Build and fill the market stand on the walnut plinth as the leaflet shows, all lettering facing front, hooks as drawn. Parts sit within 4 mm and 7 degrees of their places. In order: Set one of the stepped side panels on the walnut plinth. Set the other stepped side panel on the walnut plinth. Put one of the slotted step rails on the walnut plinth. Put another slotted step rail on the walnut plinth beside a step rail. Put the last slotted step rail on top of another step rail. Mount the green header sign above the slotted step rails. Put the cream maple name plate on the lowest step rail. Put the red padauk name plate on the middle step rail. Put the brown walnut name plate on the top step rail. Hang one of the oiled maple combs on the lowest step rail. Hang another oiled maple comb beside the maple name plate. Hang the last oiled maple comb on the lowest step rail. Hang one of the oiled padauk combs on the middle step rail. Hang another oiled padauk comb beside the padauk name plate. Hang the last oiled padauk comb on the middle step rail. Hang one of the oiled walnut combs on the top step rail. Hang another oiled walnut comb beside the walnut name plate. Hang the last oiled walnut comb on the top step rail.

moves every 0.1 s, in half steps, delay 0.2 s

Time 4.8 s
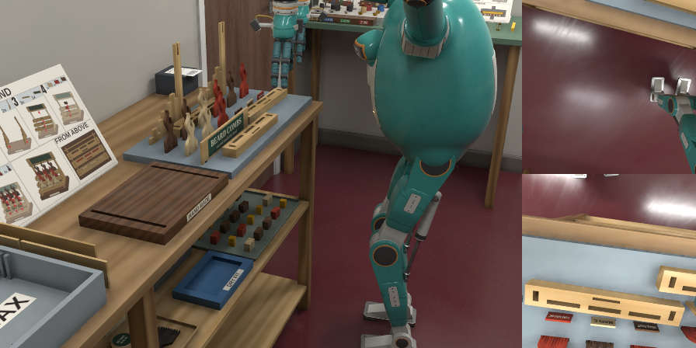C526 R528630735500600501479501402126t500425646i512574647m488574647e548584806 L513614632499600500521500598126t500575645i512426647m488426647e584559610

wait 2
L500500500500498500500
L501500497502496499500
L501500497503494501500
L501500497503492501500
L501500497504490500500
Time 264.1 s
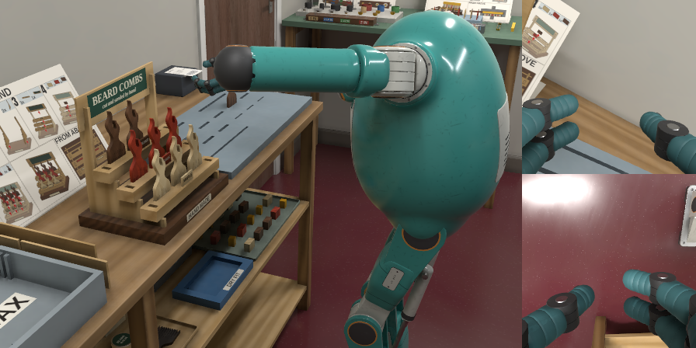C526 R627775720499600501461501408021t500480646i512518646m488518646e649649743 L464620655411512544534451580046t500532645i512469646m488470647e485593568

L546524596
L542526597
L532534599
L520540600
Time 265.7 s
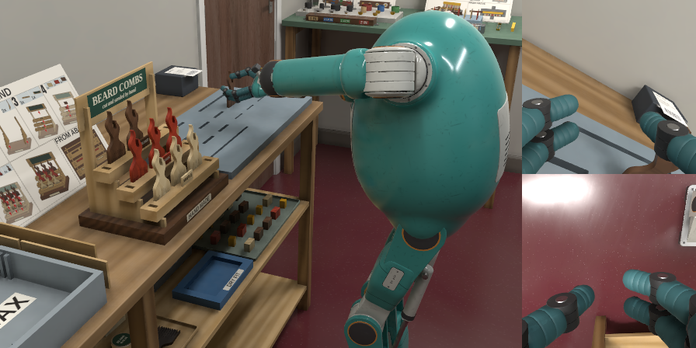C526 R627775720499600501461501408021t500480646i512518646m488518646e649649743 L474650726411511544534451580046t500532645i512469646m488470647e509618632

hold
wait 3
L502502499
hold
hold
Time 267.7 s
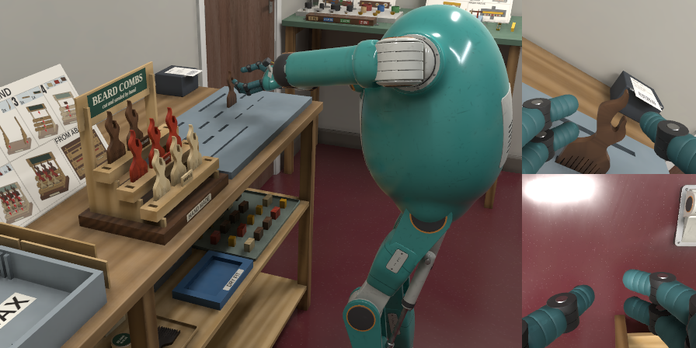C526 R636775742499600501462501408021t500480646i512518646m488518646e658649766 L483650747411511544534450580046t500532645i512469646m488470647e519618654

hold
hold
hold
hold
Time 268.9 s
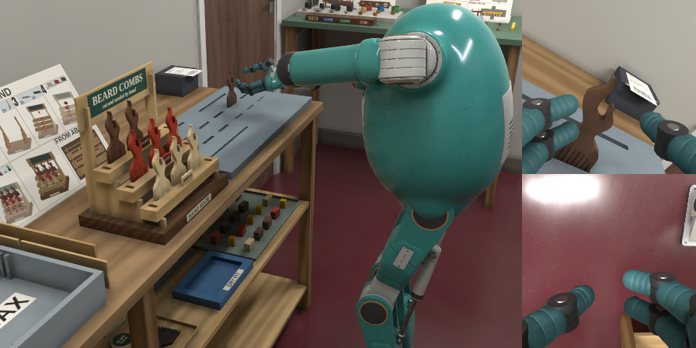C526 R637775745499600501462501407021t500480646i512518646m488518646e659649769 L484653749411511544534450580046t500532645i512469646m488470647e520620656

L500506500
hold
hold
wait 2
L499496498
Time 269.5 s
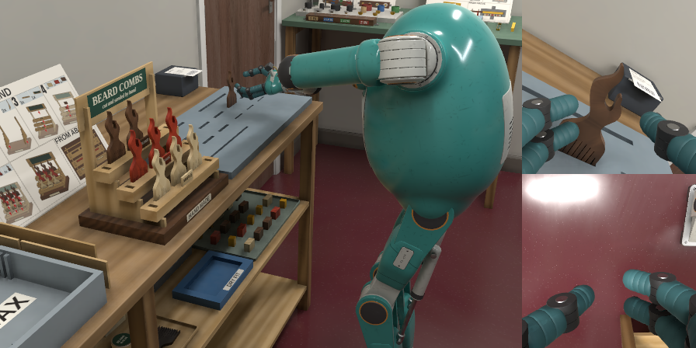C526 R637775745499600501462501407021t500480646i512518646m488518646e659649769 L484655749411511544534450580046t500532645i512469646m488470647e521621656

hold
hold
hold
L492504506
L482508509498500501500
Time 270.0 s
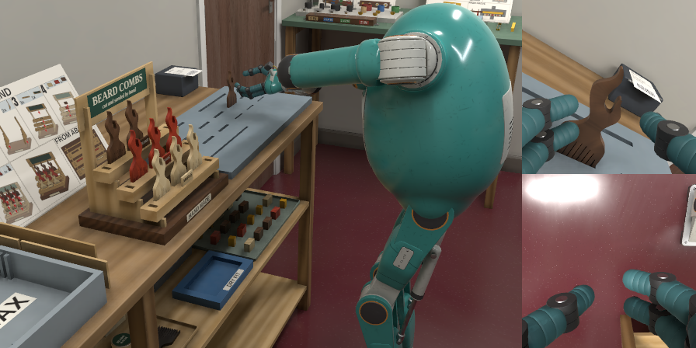C526 R637775745499600501462501407021t500480646i512518646m488518646e659649769 L484655749411511544534450580046t500532645i512469646m488470647e520621655

L470510512
L465510515
L470508512
L480506508500502500500
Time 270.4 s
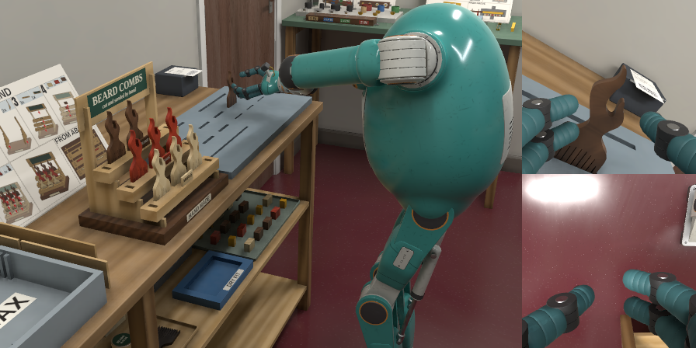C526 R637775745499600501462501407021t500480646i512518646m488518646e659649769 L479656751411511544534451580046t500532645i512469646m488470647e523622657

L489504505
hold
hold
Lt500496500i500504500m500505499
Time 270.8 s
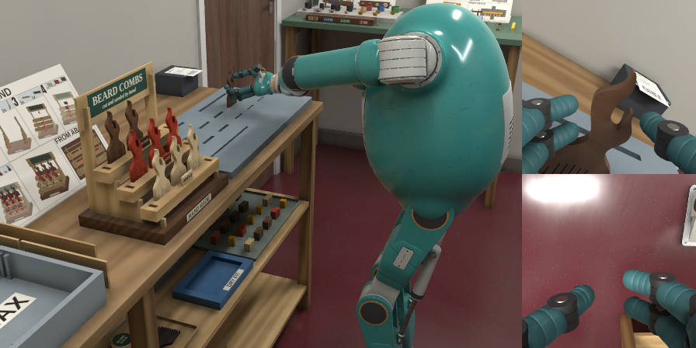C526 R637775745499600501462501407021t500480646i512518646m488518646e659649769 L475658753411511545534451580046t500532645i512469646m488470647e523623658

Lt500495500i500505500m500506499
Lt500495500
Lt500495500i500505500m500505500
Lt500495500i500504500m500504500
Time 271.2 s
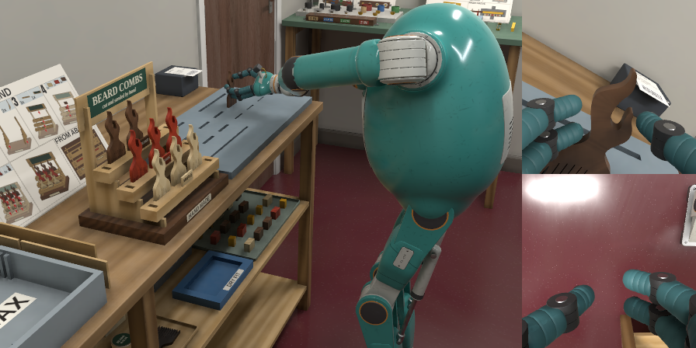C526 R637775745499600501462501407021t500480646i512518646m488518646e659649769 L475658753411511545534451580037t500528645i512473646m488474646e523623658

Lt500495500i500504500m500504500
Lt500495500i500504500m500504500
Lt500501500i500504500m500499500
Li500505500m500499500
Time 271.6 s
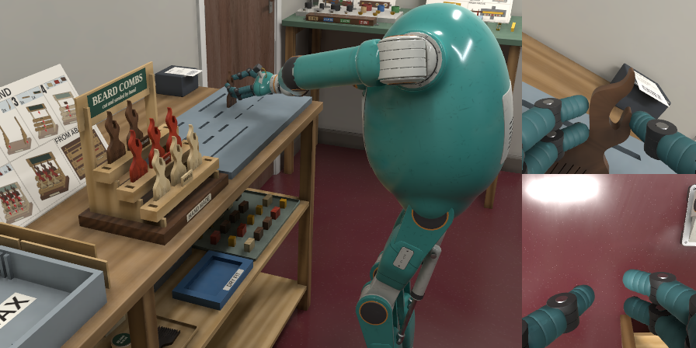C526 R637775745499600501462501407021t500480646i512518646m488518646e659649769 L475657753411511545534451580029t500523646i512478646m488478646e523623658

Lt500495498i500501499m500503499
Lt500488497i500504499m500507499
Lt500484495i500507497m500510497
L500498500i500509497m500510497
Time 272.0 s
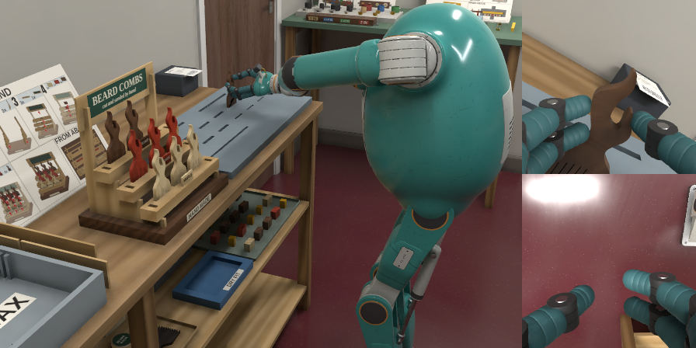C526 R637775745499600501462501407021t500480646i512518646m488518646e659649769 L475657753411511545534451580027t500523645i512479646m488479646e523623658

L500486500i500510497
L499468498
L503454486
L506450467
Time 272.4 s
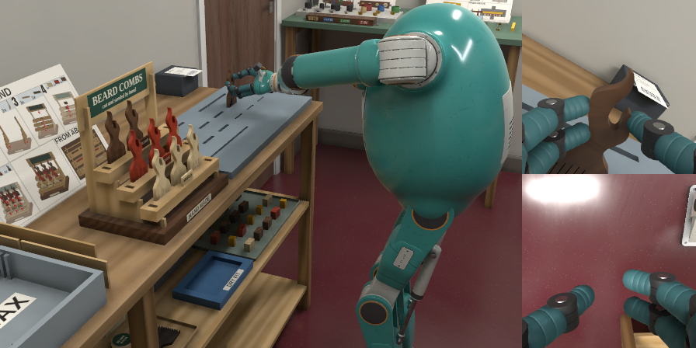C526 R637775745499600501462501407021t500480646i512518646m488518646e659649769 L475654753411511545534451580026t500521645i512479646m488479646e522620657

L508440445501500502500
L510430429503500503500
L511426422503500503500
L513426421502498504500
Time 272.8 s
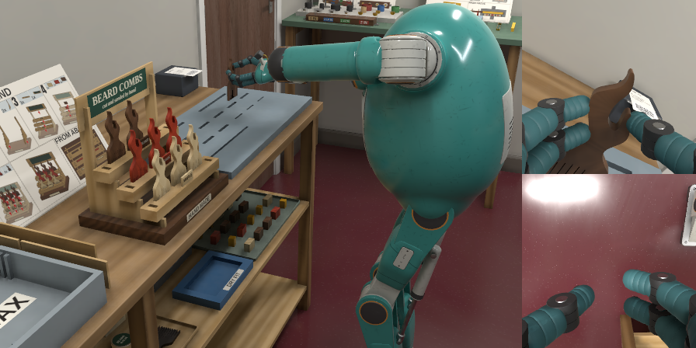C526 R637775745499600501462501407021t500480646i512518646m488518646e659649769 L477641742411510545535451579025t500521645i512479646m488479646e511612647

L513426421502498504500
L513426421503500503500
L509428418503500503500
L504432416503498503500
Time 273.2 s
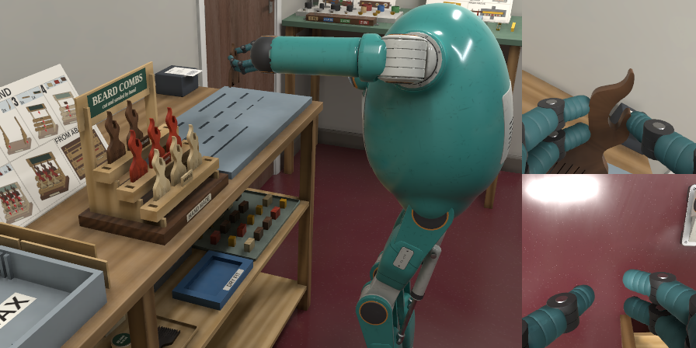C526 R637775745499600501462501407021t500480646i512518646m488518646e659649769 L480624724411507546536450578025t500521645i512479646m488479646e502601632

L494442412504498505500
L483452407
L470466402502500506500
L463474400504500505500
